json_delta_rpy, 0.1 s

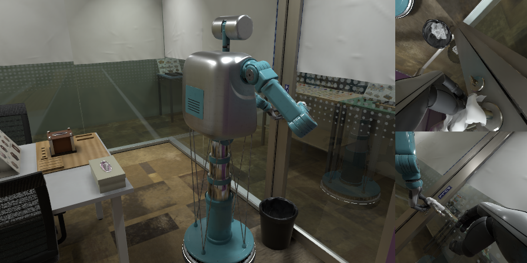R 456 -161 1042, 54 35 -77, 64 42 64, 30, tips 15 24 124, 24 69 126, 7 70 125. L 603 106 974, 99 -11 4, -1 26 96, 0, tips 14 -45 124, 22 -52 126, 4 -52 126. Base. Camera -866 -1213 1517, 48 81 -34, 86 -52 -2

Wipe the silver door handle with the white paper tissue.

{"right": {"grip": 0.32}, "left": {"position": {"x": -0.1, "y": 0.6, "z": 0.2}}}
